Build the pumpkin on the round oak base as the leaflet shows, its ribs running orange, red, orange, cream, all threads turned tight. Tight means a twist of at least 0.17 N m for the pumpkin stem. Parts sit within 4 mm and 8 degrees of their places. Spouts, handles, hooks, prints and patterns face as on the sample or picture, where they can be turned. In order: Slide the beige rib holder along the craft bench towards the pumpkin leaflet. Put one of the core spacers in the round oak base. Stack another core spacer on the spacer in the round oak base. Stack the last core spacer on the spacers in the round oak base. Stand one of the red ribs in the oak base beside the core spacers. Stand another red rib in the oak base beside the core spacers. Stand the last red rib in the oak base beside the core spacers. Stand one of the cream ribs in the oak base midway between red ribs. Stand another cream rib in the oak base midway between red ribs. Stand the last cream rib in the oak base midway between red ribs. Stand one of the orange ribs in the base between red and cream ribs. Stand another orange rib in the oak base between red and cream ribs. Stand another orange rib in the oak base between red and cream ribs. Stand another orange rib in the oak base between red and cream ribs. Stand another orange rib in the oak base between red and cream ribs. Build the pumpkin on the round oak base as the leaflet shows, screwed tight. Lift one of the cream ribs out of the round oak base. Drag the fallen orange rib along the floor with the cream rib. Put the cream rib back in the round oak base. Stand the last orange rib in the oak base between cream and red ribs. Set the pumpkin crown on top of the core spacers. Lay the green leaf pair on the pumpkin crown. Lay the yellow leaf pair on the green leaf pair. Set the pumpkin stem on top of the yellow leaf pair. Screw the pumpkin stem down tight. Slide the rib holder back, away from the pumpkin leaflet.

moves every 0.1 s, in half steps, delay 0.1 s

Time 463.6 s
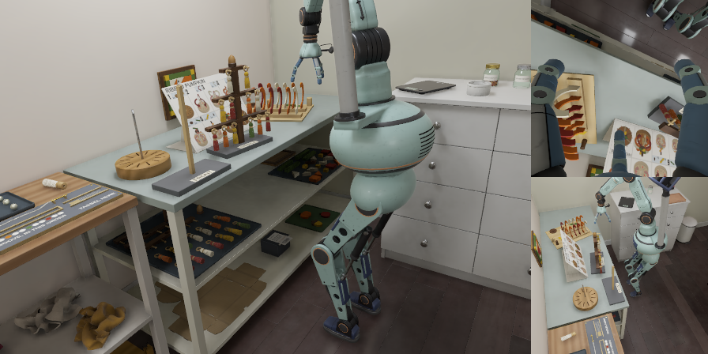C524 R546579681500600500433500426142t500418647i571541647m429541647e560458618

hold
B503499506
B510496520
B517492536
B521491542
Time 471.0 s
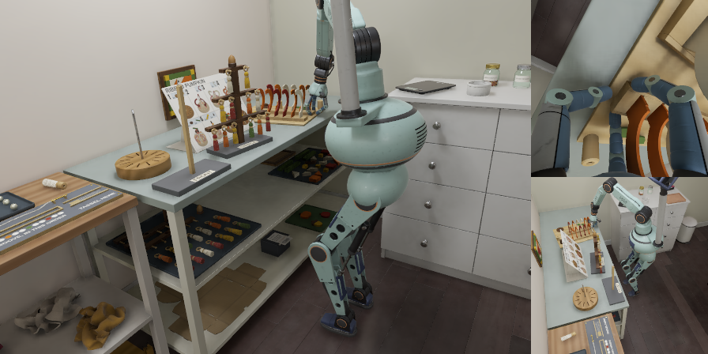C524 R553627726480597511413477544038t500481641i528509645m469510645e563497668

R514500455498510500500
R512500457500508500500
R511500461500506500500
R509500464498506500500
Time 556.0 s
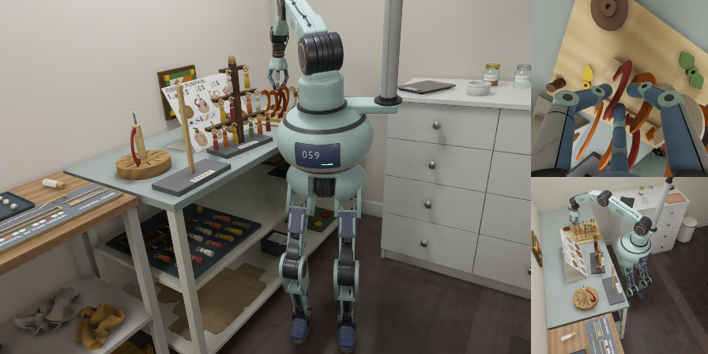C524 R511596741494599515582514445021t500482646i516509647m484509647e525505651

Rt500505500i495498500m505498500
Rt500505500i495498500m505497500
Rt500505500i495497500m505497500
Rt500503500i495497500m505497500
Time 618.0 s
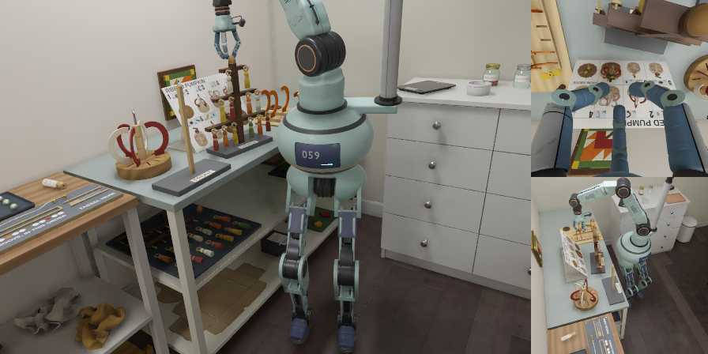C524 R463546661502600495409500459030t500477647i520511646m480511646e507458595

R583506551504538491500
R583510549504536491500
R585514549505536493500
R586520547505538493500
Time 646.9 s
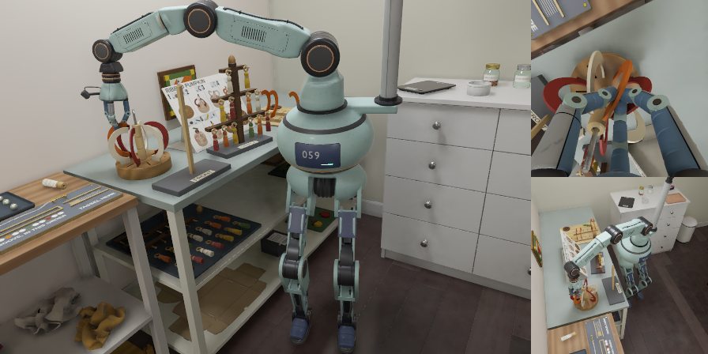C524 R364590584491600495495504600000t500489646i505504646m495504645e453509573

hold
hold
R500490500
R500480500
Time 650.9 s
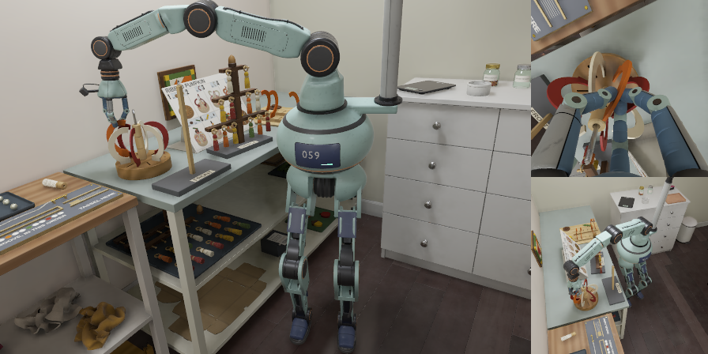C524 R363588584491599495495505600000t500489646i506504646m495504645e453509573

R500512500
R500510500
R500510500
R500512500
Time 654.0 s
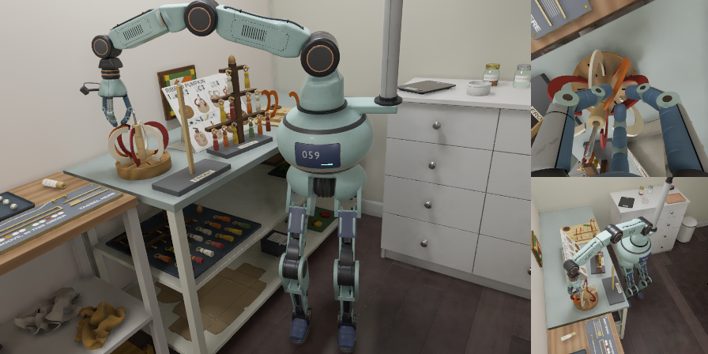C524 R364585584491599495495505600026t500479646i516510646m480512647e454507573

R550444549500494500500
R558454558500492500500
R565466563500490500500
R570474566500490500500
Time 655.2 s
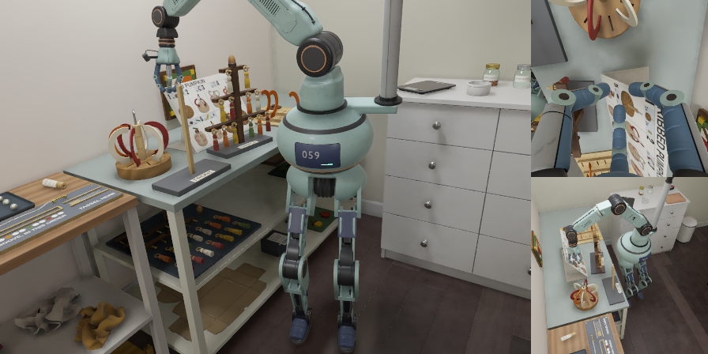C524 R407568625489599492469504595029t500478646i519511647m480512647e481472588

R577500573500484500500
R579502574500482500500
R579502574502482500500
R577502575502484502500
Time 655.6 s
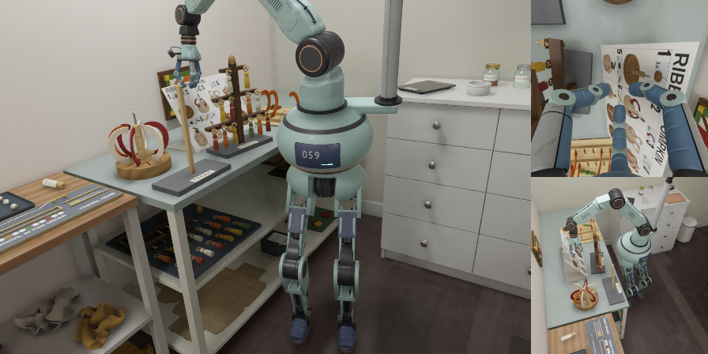C524 R426568643489599491455503589029t500478646i519511647m480512647e491468597

R577502573500484502500
R577500575500482502500
R577500575500482502500
R577500575502484502500
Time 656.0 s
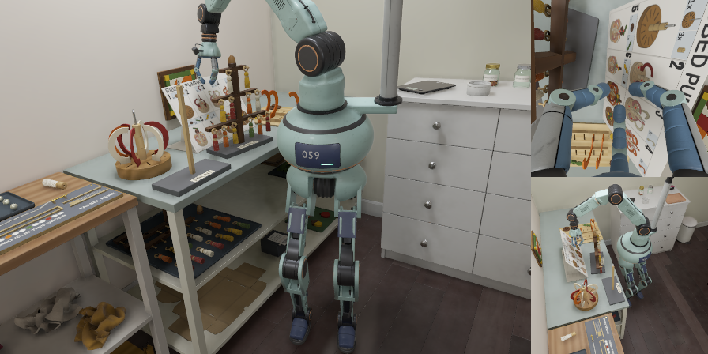C524 R443568659488599490444502583029t500478646i520511647m480512647e498467605

R579502574502484502500
R579502574502484500500
R577502573500484500500
R577502573500484502500
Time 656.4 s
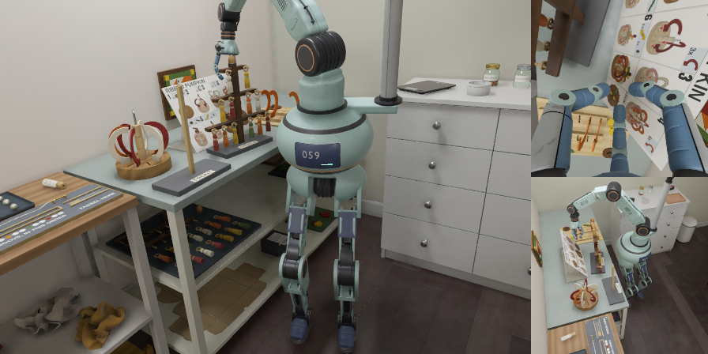C524 R458569673488599490436500577029t500478646i520511647m480512647e503469612

R577504575500484502500
R577504575502484502500
R577506573502484502500
R577510573502486502500
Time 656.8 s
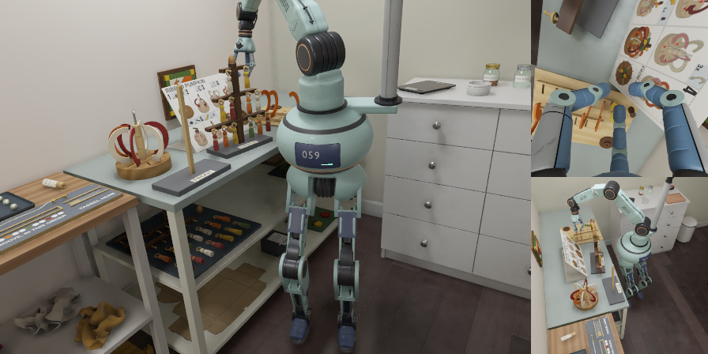C524 R475569689487599488427499568029t500478646i520511647m480512647e511473623

R577516573500486502500
R577520573500486502500
R574530569502488502500
R569542564502490502500
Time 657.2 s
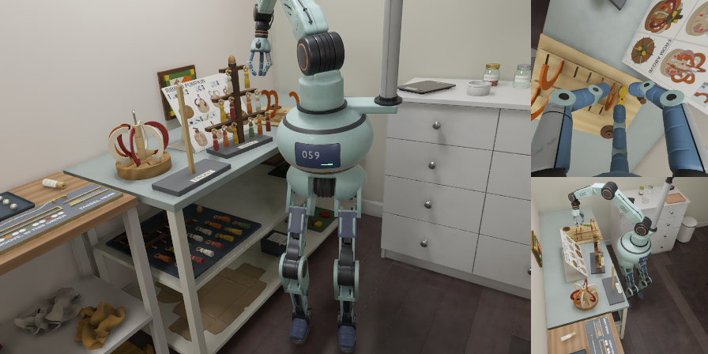C524 R492572705487598487420497560029t500478646i520511647m480512647e519481634

R555552551
R537558536502496500500
R518552517
R505540505
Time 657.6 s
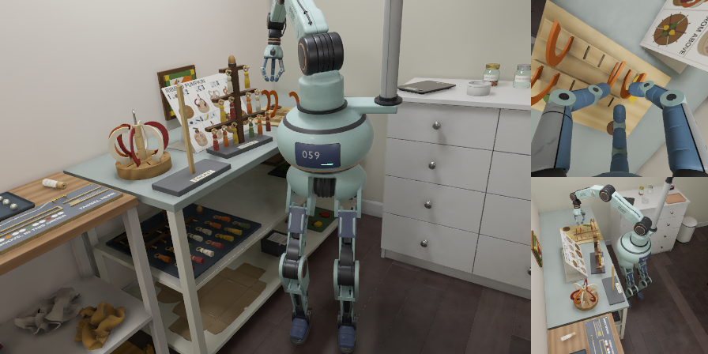C524 R504583716487598487417496555029t500478646i520511647m480512647e524492644

R500524500
hold
hold
hold
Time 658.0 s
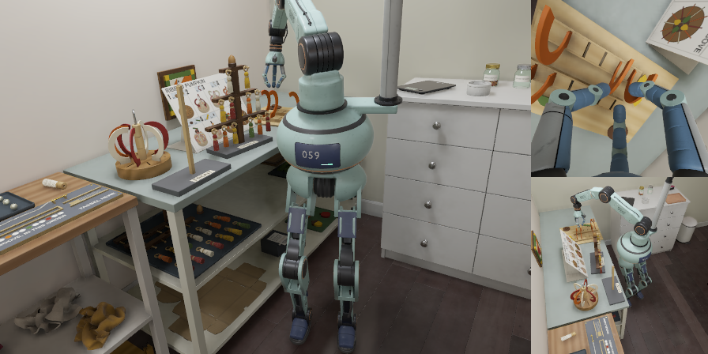C524 R505589717487598487416496555029t500478646i520511647m480512647e524495646

R499518494
R498536492
R497542494
R497536496
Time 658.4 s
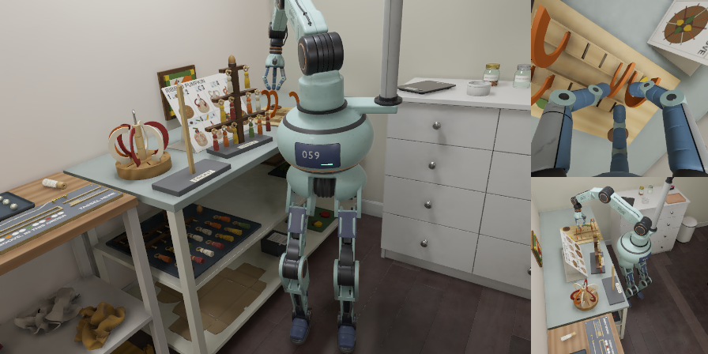C524 R505593716487598487416496555029t500478646i520511647m480512647e524496646

R498522498
hold
hold
Rt500504501i495497500m505497500
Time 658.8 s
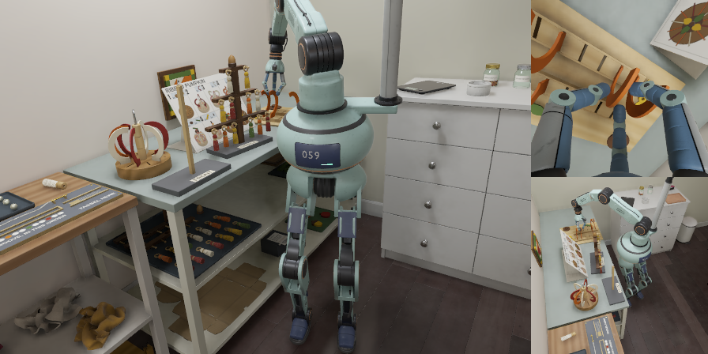C524 R504597716487598488416496555029t500478646i520511647m480512647e524497647

hold
Rt500505500i495497500m505497500
Rt500506500i495497500m505497500
Rt500506500i495497500m505497500
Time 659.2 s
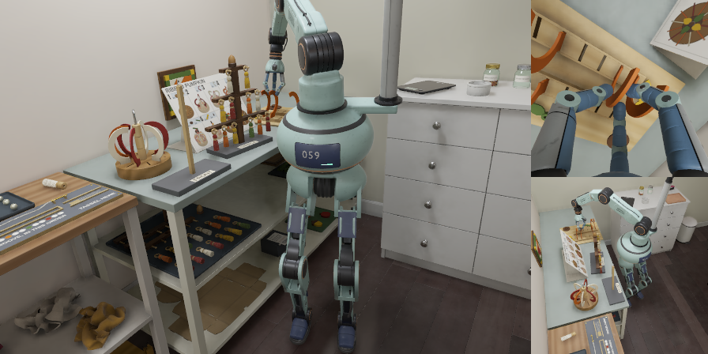C524 R504597716487598488416496555017t500483647i514508647m486508647e524497647

Rt500505500i495497500m505497500
Rt500506500i495497500m505497500
Rt500501499i494497499m505497499
Rt500500499i494496499m501499499
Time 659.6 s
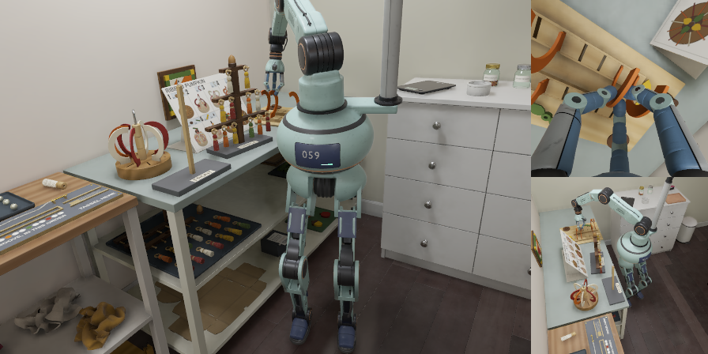C524 R504597716487598488416496555008t500488648i510506648m490506648e524497647

Rt500506498i495496497m505497497
Rt500514495i489493493m512493493
Rt500519491i481488486m519488487
Rt500519489i479486483m520487485
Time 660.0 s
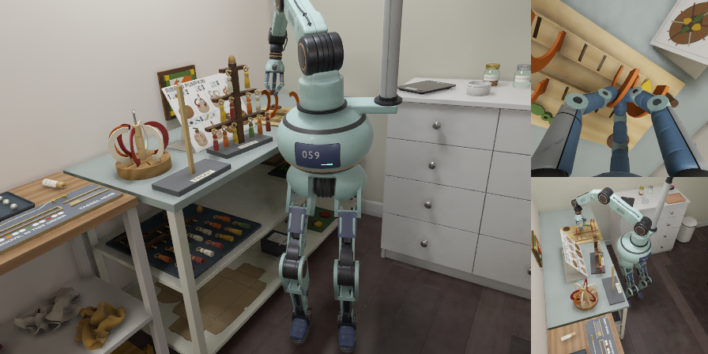C524 R504597716487598488416496555002t500490647i506505647m494505646e524497647

R500492500
R500486500m518487486
R502478498i481486484
R502474498
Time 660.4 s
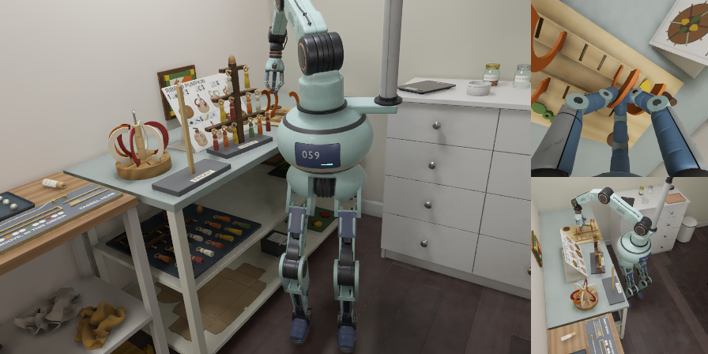C524 R504594716487598488416496555001t500490647i505505646m494505646e524496646

R502474500
R500478500
R500486500
hold
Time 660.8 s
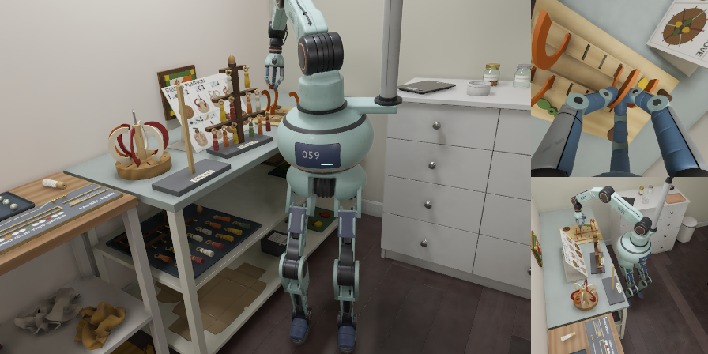C524 R505590716487598488416496555001t500490647i505505646m494505646e524494645

hold
hold
R499484496500498500500
R497464493500496500500
R492442479502488500500
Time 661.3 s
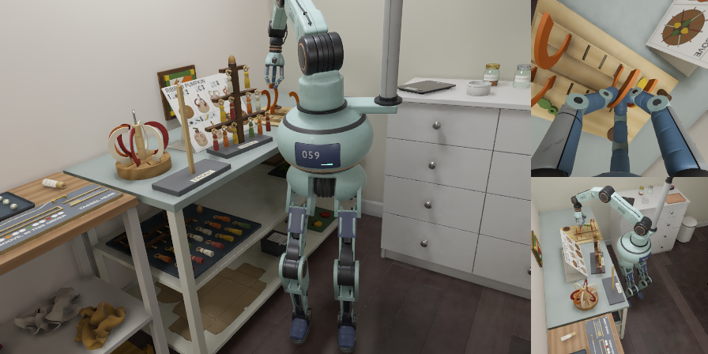C524 R505587715487598488416496554001t500490647i505505646m494505646e524491644

R487424466504480499500
R481412455506474501500
R480408449506472501500
R477408445504470499500
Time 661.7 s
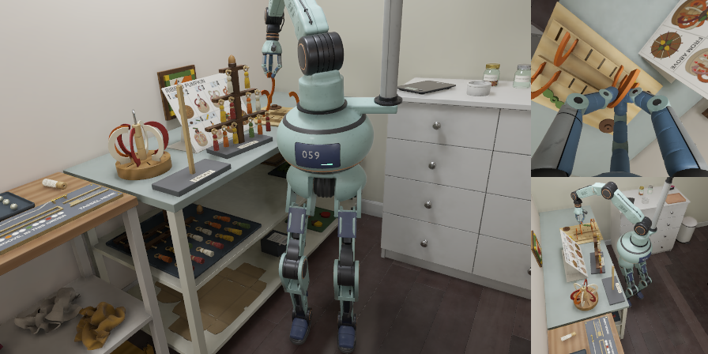C524 R502573709489599489410494542001t500490647i505505646m494505646e523481636

R475410444504468499500i482486485
R473412444506466499500
R471412442506466499500
R468412441504464497500
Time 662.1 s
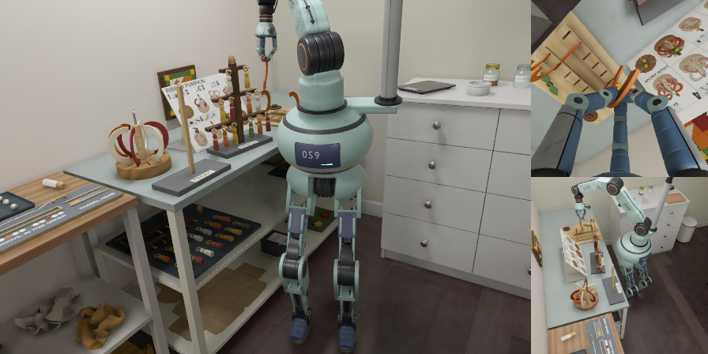C524 R497554696491599492402493520001t500490647i506505646m494505646e521468621

R466416439504464497500
R462420440504464499500
R458422439504464499500
R454428440504464497500
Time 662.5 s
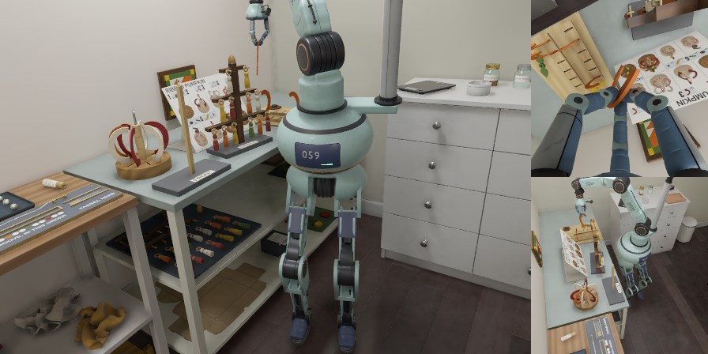C524 R489535683495600494400494493001t500490647i506505646m494505646e520459606

R450434438506462497500
R444442440506462497500t501519489m518487487
R442450440504464497500
R436462441504464497500
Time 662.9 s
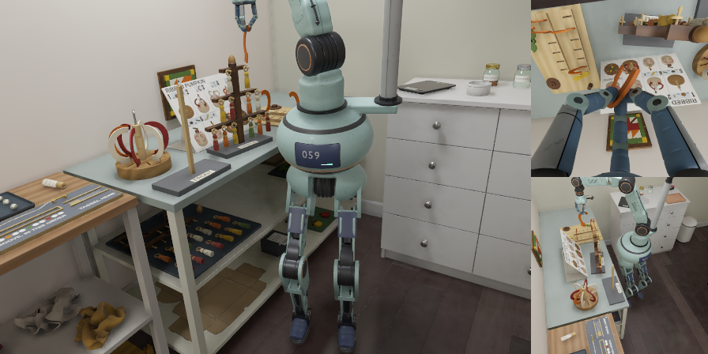C524 R479521670498600498406498465001t500490647i506505646m494505646e518454594

R431470438504462497500
R427480437502462498500
R425488437502462500500
R424498435502464500500
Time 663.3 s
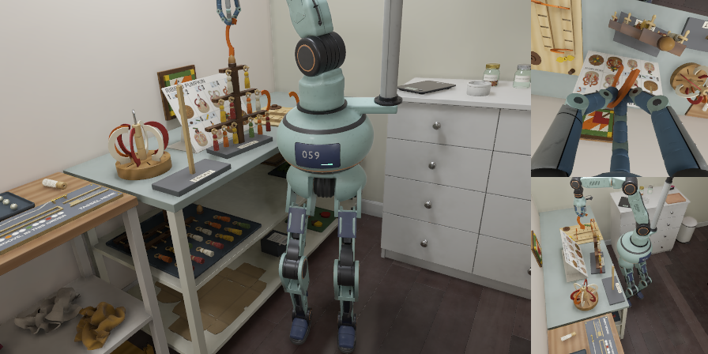C524 R464514657501600501420501440001t500490647i506505646m494505646e514453587

R424504433502464500500
R421510430502462500500
R421516428502462500500t501519488i483485486m517487487
R423520425500462500500
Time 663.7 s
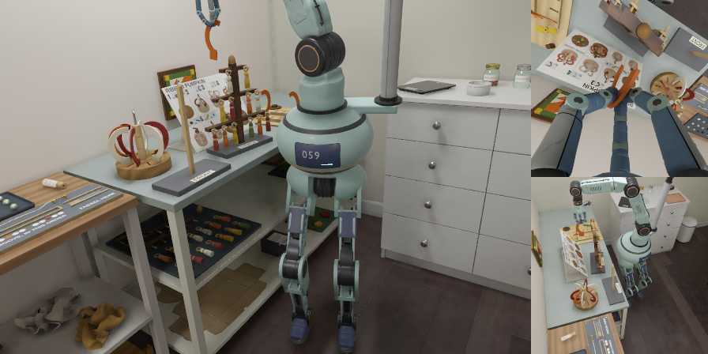C524 R445515640502600504442504418001t500490647i506505646m494505646e508454580

R425522425500464500500t500517490i481487485m519487486
R428524424500464502500
R428526422500462502500
R430526420498462500500
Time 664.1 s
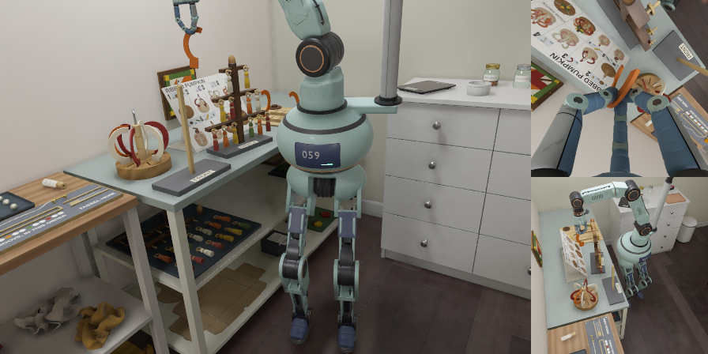C524 R429520624501600505467505406001t500490647i506505646m494505646e501456576

R430528420498462500500
R432530421500464502500
R434532421500464502500
R434532419500462502500
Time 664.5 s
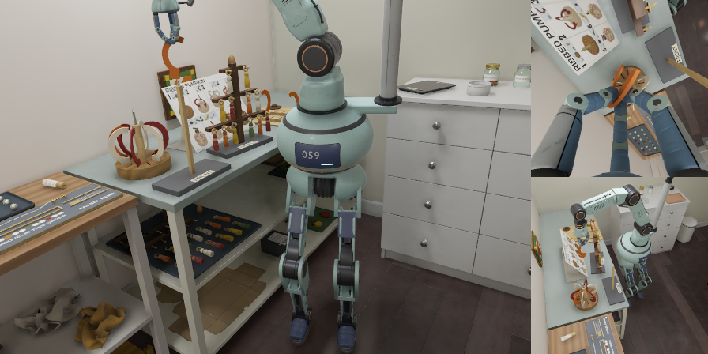C524 R414526607500600505495505400001t500490647i506505646m494505646e493460572

R434534421500462502500
R436536423500462502500
R436536423500462502500
R439536426500464502500
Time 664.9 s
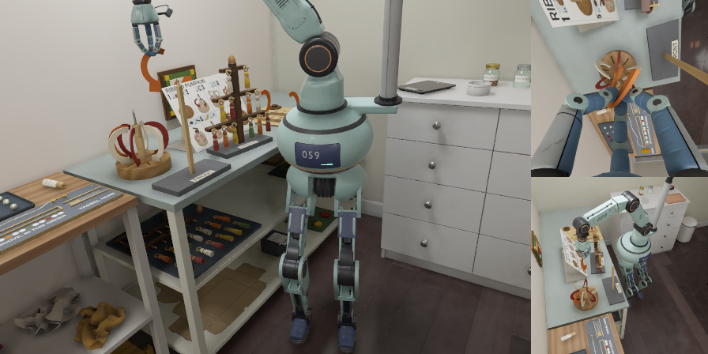C524 R399533589498600506524506403001t500490647i506505646m494505646e484466567

R439540426500464500500
R441542428502462500500
R444544431502462502500
R447546437502462502500
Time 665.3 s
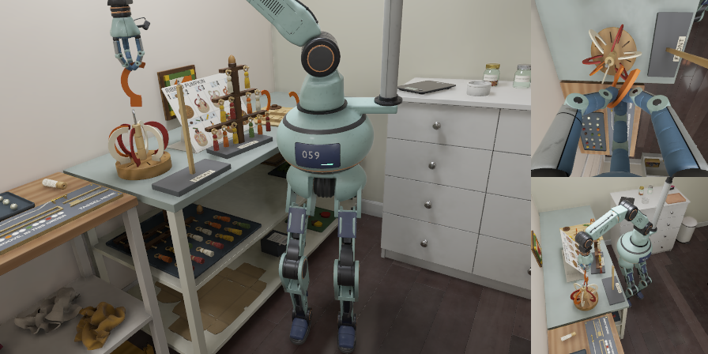C524 R388541576497600506546507412001t500490647i506505646m494505646e475474563

R448550443504462499500
R452554450506464497500
R458558461505464495500
R467566476505464495500
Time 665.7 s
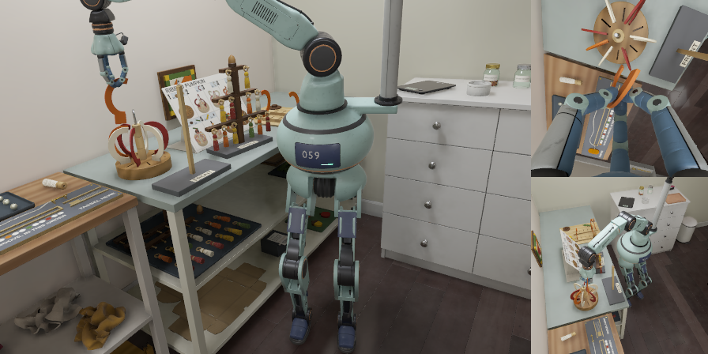C524 R377551563497600509569509428001t500490647i506505646m494505646e465486558

R474572493507468493500
R486578513509472492500
R497582527508476490500
R506576531507484493500
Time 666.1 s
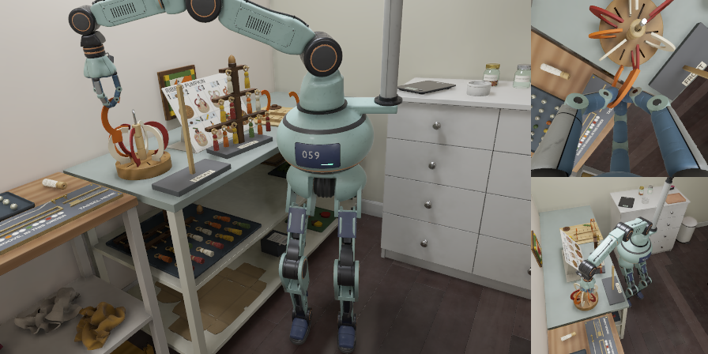C524 R371567561500599514585507448001t500490647i506505646m494505646e457499556

R507568527505490495500
R505554517
R503538506
R502520500
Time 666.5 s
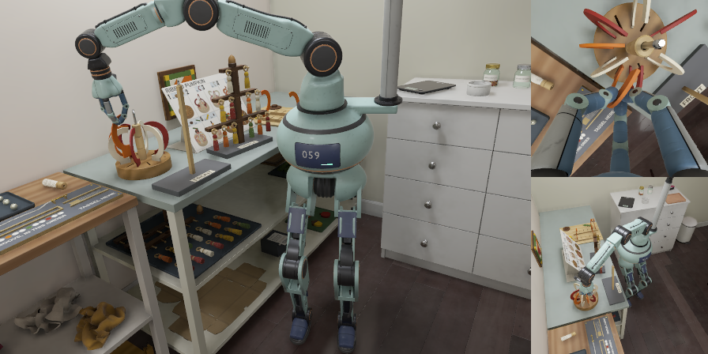C524 R372583567503598518590505456001t500490647i506505646m494505646e455504557

hold
hold
hold
R500502500
R500506500
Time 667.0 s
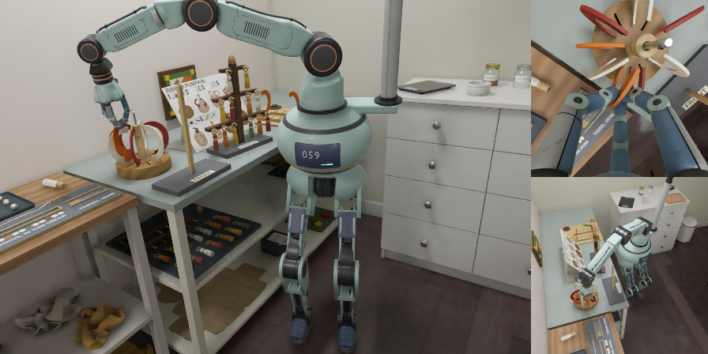C524 R372584567503598518590505456001t500490647i506505646m494505646e455504557

R500510500
R500510500
R500510500500502500500
R500510500
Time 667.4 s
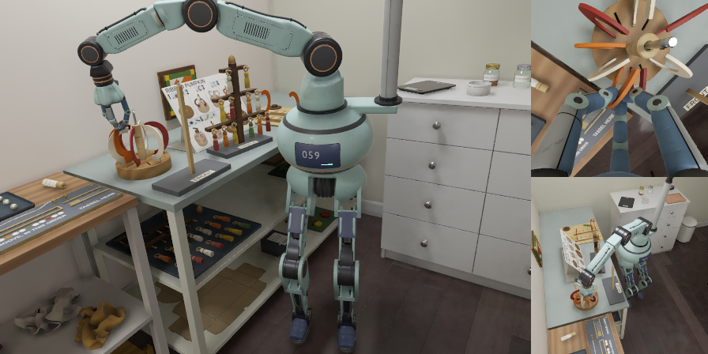C524 R372586567503598518589505456001t500490647i506505646m494505646e455505557

R500510500
R500510500
R500510500
R500510500
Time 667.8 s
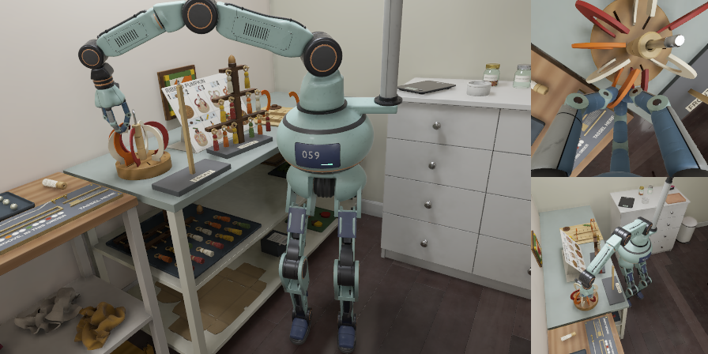C524 R372588567503598518589505455001t500490647i506505646m494505646e454506557

R500510500
R500512500
R500512500
R500510500
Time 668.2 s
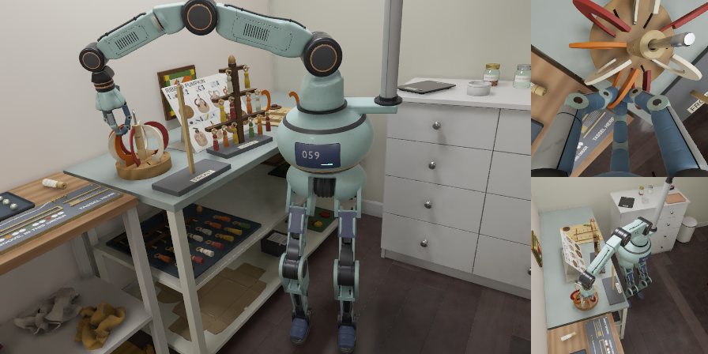C524 R372591567503598518589505455001t500490647i506505646m494505646e454507557

R500510500
R500510500
R500510500
R500510500
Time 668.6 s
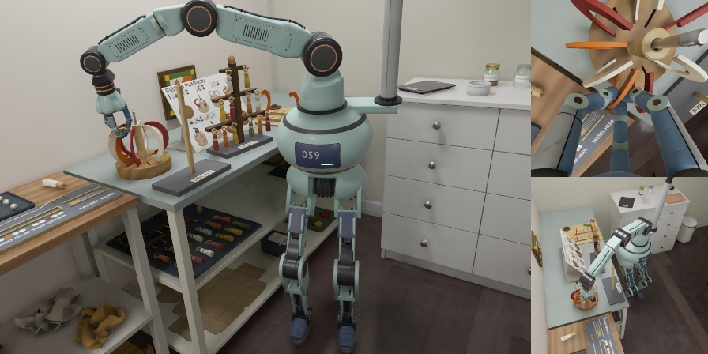C524 R372593567503598518589505455001t500490647i506505646m494505646e453508557

R500508500
R500500500
hold
hold
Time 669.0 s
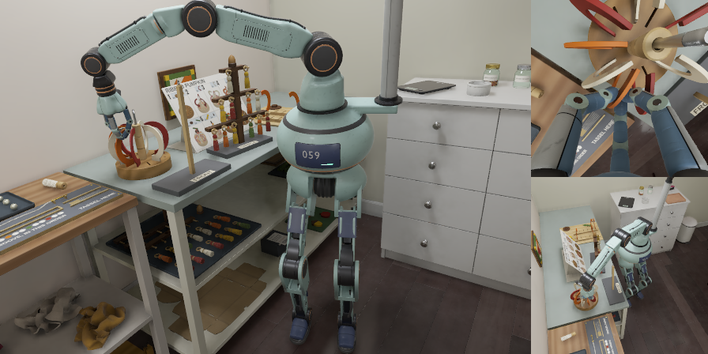C524 R372594567503598518589505455001t500490647i506505646m495505646e453508557

hold
hold
hold
Rt500512494i486490490m513491491
Rt500504499i496497498m504497498
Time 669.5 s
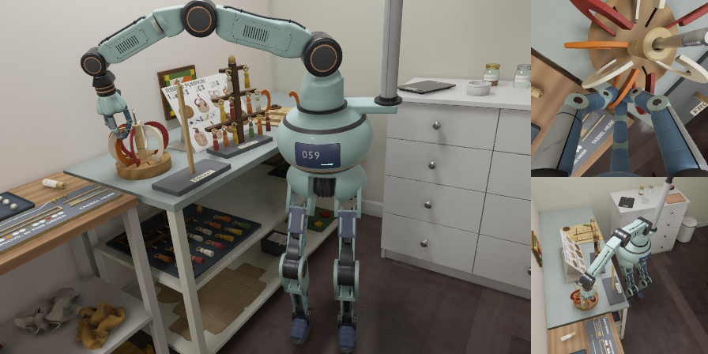C524 R372594567503598518589505455001t500490647i506505646m494505646e453508557

Rt500499500i501501500m499501500
Rt500497500i503502500m497502500
Rt500495499i505503499m495502499
Rt500495499i505502500m495501500
Rt500498499m495501501
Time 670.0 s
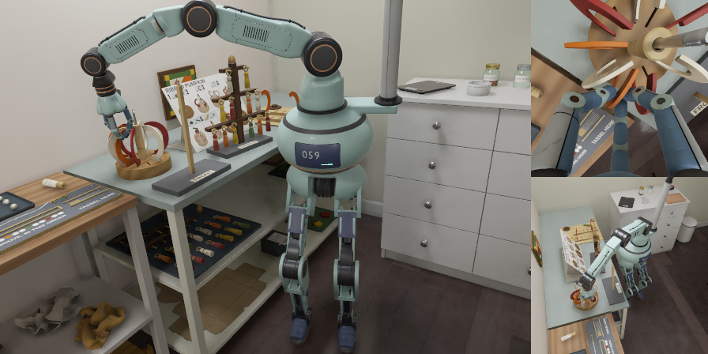C524 R372594567503598518589505455010t500485647i510508646m491507645e453508557

Ri503500500
Rt500501500
hold
R500496500
R500482498
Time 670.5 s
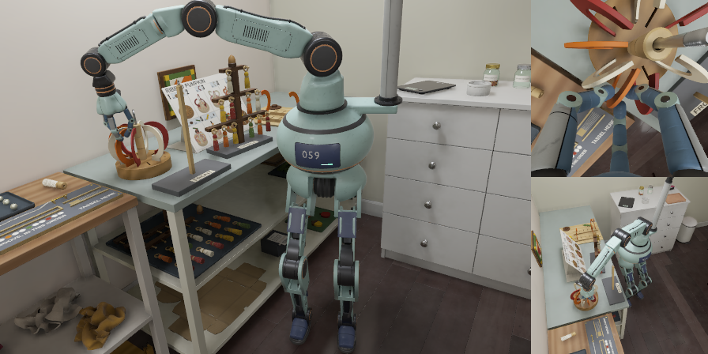C524 R372594567503598518589505455015t500484646i513508646m487508646e453508557

R500466498t500493500i507504500m493504500
R502456498500502500500
R507446503500504500500m494503500
R518432517498514502500
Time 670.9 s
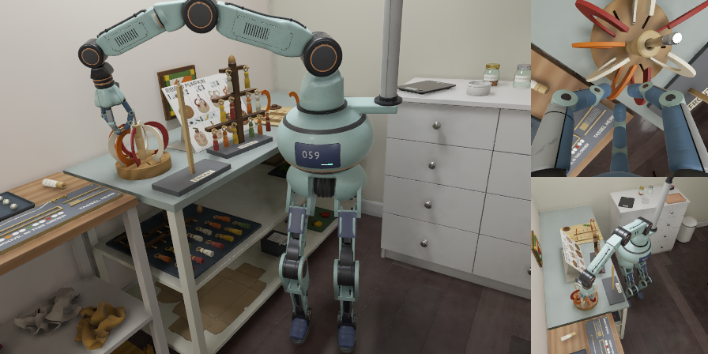C524 R373584567503598517588506454028t500478646i519511646m481511646e455503557

R531424535499524504500
R542428549499530504500
R545442554499532504500
R546452560499536504500
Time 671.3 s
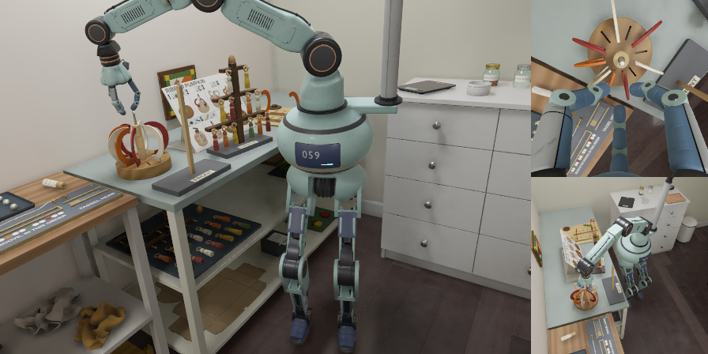C524 R381570576502599516577508436030t500477646i520512646m480512646e463488561

R547462562499536504500
R547468562499536504500
R547472562498538502500
R549476564498538502500
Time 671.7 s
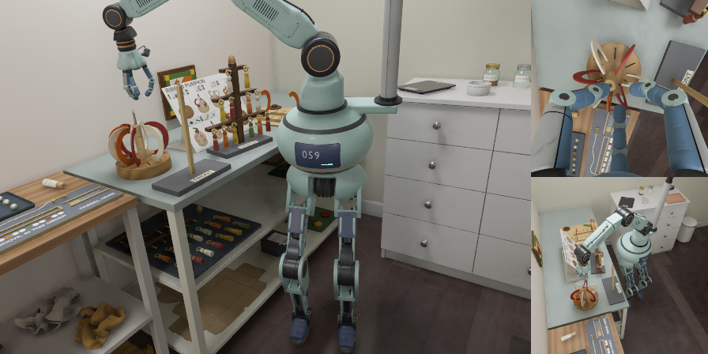C524 R390563588503599514559510420030t500477646i520512646m480512646e470480565

R549478566499538504500
R549480566499538504500
R549482564498536502500
R549484564500536502500
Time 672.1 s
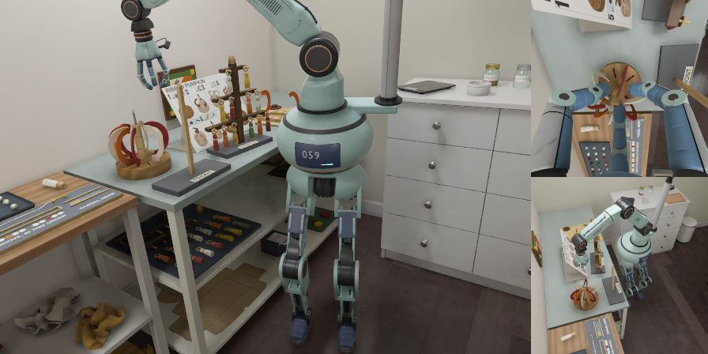C524 R401559602503599511534510406030t500477646i520512646m480512646e477472571

R551486566500538502500
R551488564498538502500
R551488564498536502500
R552488561500536502500
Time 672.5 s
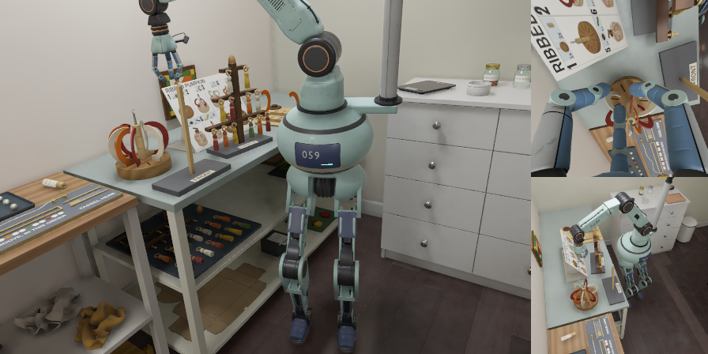C524 R413555617504600509502509400030t500477646i520512646m480512646e486466578

R552490561500536502500
R555492563498538502500
R557492562498538500500
R556492560500538500500
